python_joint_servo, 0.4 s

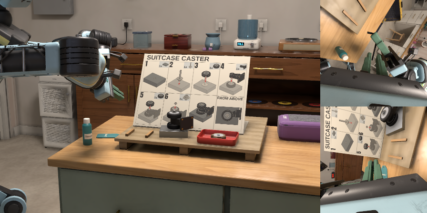R joints 133 33 -106 126 -150 52 137, 529 2 847, 64 54 -55, 1 -71 -70, 4. L joints 111 41 -67 113 101 -64 68, 481 32 884, 0 -71 -70, -1 -70 71, 14. Torso joints 268. Base. Camera 338 -1491 1154, 21 95 -23, 98 -22 -1
right.servo_j([2.316, 0.580, -1.848, 2.207, -2.621, 0.900, 2.389])
right.gripper.move(0.004)
left.servo_j([1.939, 0.708, -1.176, 1.978, 1.760, -1.111, 1.185])
left.gripper.move(0.014)
torso.move(0.268)
base.move(0.000, 0.000, 0.000)

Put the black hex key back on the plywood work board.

right.servo_j([2.300, 0.578, -1.854, 2.201, -2.638, 0.896, 2.392])
right.gripper.move(0.000)
left.servo_j([1.906, 0.652, -1.225, 1.960, 1.687, -1.063, 1.207])
torso.move(0.273)
